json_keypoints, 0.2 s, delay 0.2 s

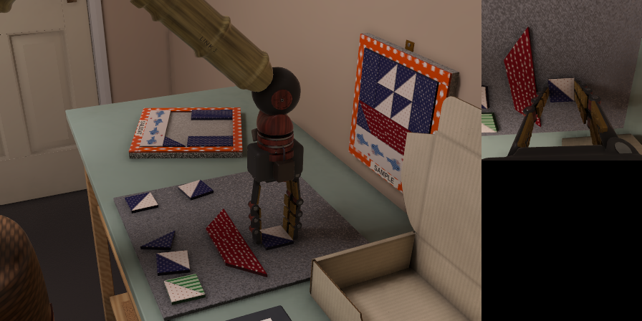R 628 -94 32, 1 -1 -100, 100 5 1, 56. Base. Camera 271 -937 653, 29 84 -46, 95 -32 0
{"arm": {"points": [626.9, -92.2, 151.6, 590.3, -95.5, 31.2, 666.4, -91.7, 32.0]}, "base": [0.0, 0.0, 0.000]}

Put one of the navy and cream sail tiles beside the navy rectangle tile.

{"arm": {"points": [625.3, -88.5, 169.1, 595.7, -91.7, 48.2, 661.8, -87.3, 50.1]}}
